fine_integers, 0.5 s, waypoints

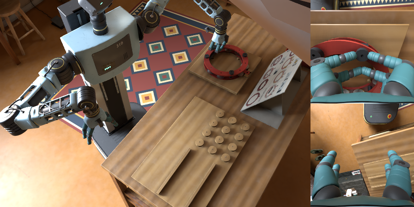R 355 -240 214, 0 0 -100, 0 100 0, 112, tips 19 -66 131, 19 66 131, -19 66 131, -19 -66 131. L 244 578 50, 0 -1 -100, -25 97 -1, 18, tips 19 17 107, 19 -17 108, -19 -5 107, -19 4 107. Base. Camera 1030 -386 1248, -49 31 -81, 62 78 -7
35533,-24038,21399,8,-31403,25,11170,1857,-6588,13114,1857,6571,13121,-1857,6571,13121,-1857,-6575,13119,24373,57833,5038,3965,-31100,165,1836,1861,1711,10745,1857,-1745,10799,-1857,-509,10690,-1857,450,10684,0,0,0

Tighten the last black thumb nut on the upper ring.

35520,-24044,21401,7,-31415,5,11170,1857,-6583,13116,1857,6567,13122,-1857,6567,13122,-1857,-6567,13122,24314,56924,5063,-4100,-31043,155,367,1858,601,10037,1857,141,9301,-1857,937,9293,-1857,-990,9350,-14,-12,1
